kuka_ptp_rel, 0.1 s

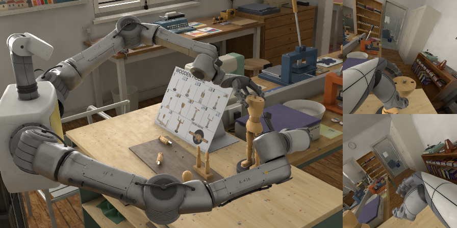R joints 64 44 -43 51 -63 36 -157, 872 -155 281, 14 91 -39, 99 -15 0, 39, tips 14 23 134, 26 78 136, 7 78 135, -11 43 71. L joints 110 52 -114 74 -92 18 -75, 836 106 296, 34 -69 -64, -89 -45 0, 59, tips 12 -14 134, 26 -88 136, 7 -89 135, -11 -43 71. Torso joints 684. Base. Camera 328 -1374 939, 12 91 -40, 99 -15 -5

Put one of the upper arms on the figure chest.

R: PTP_REL {A1 0.00, A2 0.09, A3 -0.05, A4 0.19, A5 -0.08, A6 -0.07, A7 0.17}
L: PTP_REL {A1 0.29, A2 1.64, A3 0.67, A4 0.83, A5 1.60, A6 0.66, A7 -2.37}
L: GRIP(59.2)
